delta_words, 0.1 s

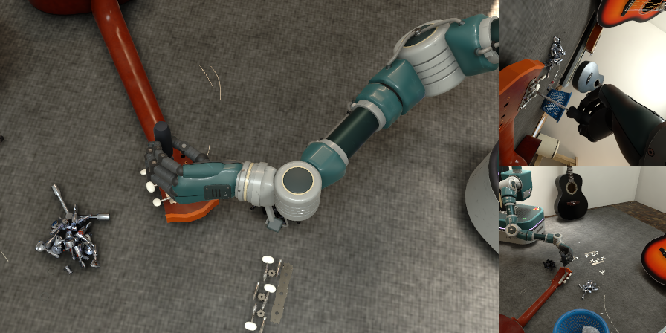R -66 843 459, -62 20 76, -78 -6 -62, 19, tips 4 28 123, 22 61 125, 3 63 126, -13 64 123, -27 63 109. Camera 1004, 7 88 46, 100 -8 0

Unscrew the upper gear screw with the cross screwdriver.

R left 2 up 2 near 3 tipaway 2 cw 18 tipright 3 close 15t505523494i499490496m500494498r500496499l500500500
